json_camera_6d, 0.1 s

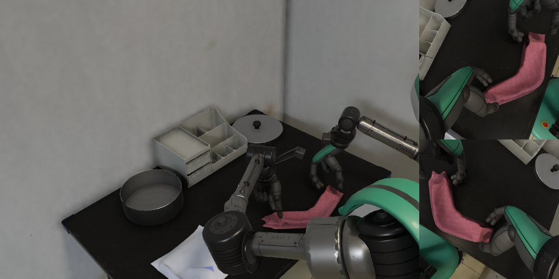R 362 137 1324, 26 95 16, -66 5 75, 54, tips 15 12 124, 24 81 125, 6 81 125, -10 41 64, -22 39 57. L 196 201 1260, 27 95 18, 2 18 -98, 53, tips 15 -12 124, 24 -81 125, 7 -80 125, -10 -41 63, -22 -40 57. Base. Camera 1679, -7 -82 -57
{"right": {"position": [0.362, 0.137, 1.324], "rotation": [-0.709, 0.301, -0.637, -0.656, 0.049, 0.753], "gripper": 0.054, "thumb": [0.015, 0.012, 0.124], "index": [0.024, 0.081, 0.125], "middle": [0.006, 0.081, 0.125], "ring": [-0.010, 0.041, 0.064], "little": [-0.022, 0.039, 0.057]}, "left": {"position": [0.196, 0.201, 1.260], "rotation": [0.964, -0.265, -0.029, 0.020, 0.184, -0.983], "gripper": 0.053, "thumb": [0.015, -0.012, 0.124], "index": [0.024, -0.081, 0.125], "middle": [0.007, -0.080, 0.125], "ring": [-0.010, -0.041, 0.063], "little": [-0.022, -0.040, 0.057]}, "base": [0.000, 0.000, 0.000]}

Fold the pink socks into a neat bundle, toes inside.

{"right": {"position": [0.359, 0.133, 1.319], "rotation": [-0.692, 0.324, -0.645, -0.679, 0.012, 0.734], "gripper": 0.052, "thumb": [0.015, 0.013, 0.124], "index": [0.024, 0.080, 0.126], "middle": [0.006, 0.081, 0.125], "ring": [-0.010, 0.041, 0.065], "little": [-0.022, 0.039, 0.059]}, "left": {"position": [0.193, 0.196, 1.253], "rotation": [0.971, -0.236, -0.031, 0.029, 0.246, -0.969], "gripper": 0.052, "thumb": [0.015, -0.013, 0.125], "index": [0.024, -0.081, 0.125], "middle": [0.007, -0.080, 0.125], "ring": [-0.010, -0.041, 0.064], "little": [-0.022, -0.040, 0.059]}, "base": [0.000, 0.000, 0.000]}
